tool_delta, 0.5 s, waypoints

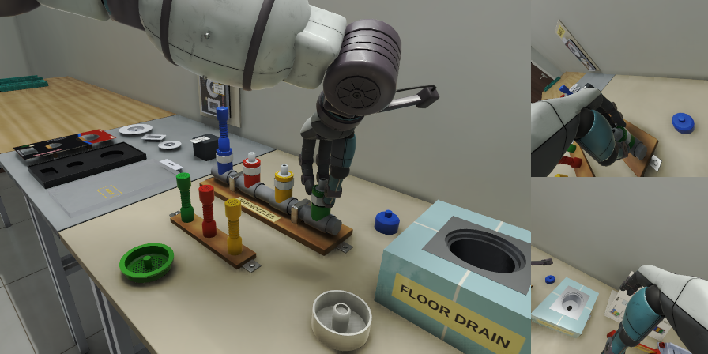R 310 24 226, 0 100 0, 77 0 64, 119, tips 21 -14 152, 30 130 154, 6 130 155. L 101 283 536, -2 100 0, 26 0 -97, 28, tips 23 -33 153, 34 -81 154, 9 -81 154. Base. Camera 379, 0 43 90, 100 0 0

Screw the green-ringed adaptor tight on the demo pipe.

R501500500500500500500 L499499499500501614485t501474492i498514496m500513495 B500500500
